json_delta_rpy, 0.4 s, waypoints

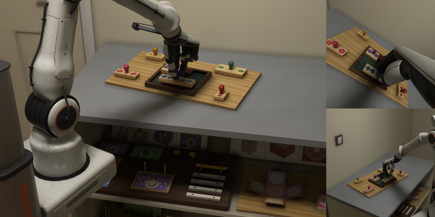R 639 -24 884, -1 2 -100, 99 16 -1, 9, tips 21 54 176, 30 85 178, 6 84 177, -14 57 90, -30 56 81. Camera -821 -986 1753, 71 49 -50, 56 -83 -3

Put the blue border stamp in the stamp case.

{"arm": {"position": {"x": -0.9, "y": -1.0, "z": -10.1}, "grip": 0.00, "thumb": {"thumb_x": 2.4, "thumb_y": 17.9, "thumb_z": -5.9}, "index": {"index_x": -1.0, "index_y": -9.4, "index_z": -3.1}, "middle": {"middle_x": 0.5, "middle_y": -7.8, "middle_z": -3.4}, "ring": {"ring_x": -0.2, "ring_y": 0.3, "ring_z": 0.0}, "little": {"little_x": 0.6, "little_y": 0.0, "little_z": -0.3}}}
